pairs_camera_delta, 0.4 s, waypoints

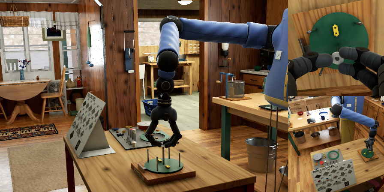R 80 213 1363, -3 99 16, 99 0 14, 9, tips 0 -17 158, 15 14 160, -15 14 160. Base. Camera 1396, -3 -99 -17

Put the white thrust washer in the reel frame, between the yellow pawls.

position x=+1 y=+25 z=+4 grip=-9 thumb thumb_x=+0 thumb_y=+3 thumb_z=-1 index index_x=+0 index_y=-2 index_z=-1 middle middle_x=+0 middle_y=-2 middle_z=-1 | base forward=+0 left=+0 turn_left=+0.0
